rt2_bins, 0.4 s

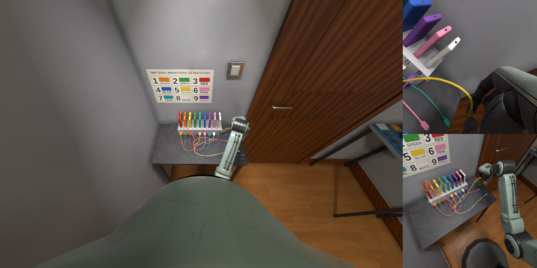R 630 -228 930, 3 -30 -95, 100 -6 5, 0, tips 21 43 128, 26 68 131, 8 54 76, -13 52 68. Base. Camera 102 1 1644, 58 1 -82, 2 -100 0

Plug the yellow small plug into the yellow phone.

0 142 198 147 170 127 129 255 128 128 128 128 128 128 128 128 128 128 128 128 128 128 128
